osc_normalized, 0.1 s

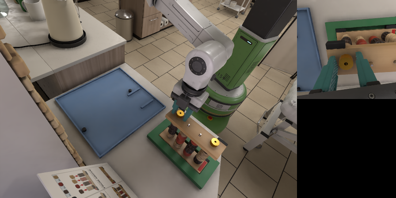R 709 291 914, 0 0 -100, -39 92 0, 36. Base. Camera 1004 497 1366, -38 -52 -77, -88 47 11

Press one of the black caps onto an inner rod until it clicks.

[0.005, -0.007, 0.073, 0.000, 0.000, 0.000, 0.36, 0.000, 0.000, 0.000]
